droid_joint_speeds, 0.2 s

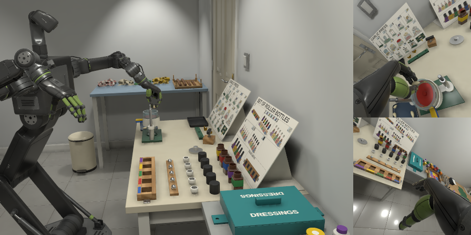R joints 119 99 -91 122 -94 82 -157, 364 -425 313, -1 0 -100, 100 0 -1, 96, tips 15 -12 123, 21 106 124, 4 106 125, -13 107 122, -28 104 102. L joints 95 60 -99 119 54 -79 84, 486 266 185, -1 -1 -100, -94 -35 2, 6, tips 15 -35 125, 24 -57 125, 6 -56 125, -10 -43 56, -22 -41 51. Torso joints 437. Base. Camera 923 -1377 597, -18 94 -28, 98 18 -3

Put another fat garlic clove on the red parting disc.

[0.00, -0.01, 0.00, 0.00, 0.00, 0.00, 0.00, 0.00, 0.000, 0.000, 0.000, 0.000, 0.000, 0.000, 0.000, 0.000, 0.000, 0.000, 0.000, 0.000, 0.000, 0.000, 0.000, 0.00, -0.01, -0.01, -0.01, 0.00, -0.01, 0.00, 1.00, 0.000, 0.000, 0.000, 0.000, 0.000, 0.000, -0.001, 0.006, -0.004, 0.000, 0.000, 0.000, 0.000, 0.000, 0.000, 0.000, 0.000, 0.000, 0.00]
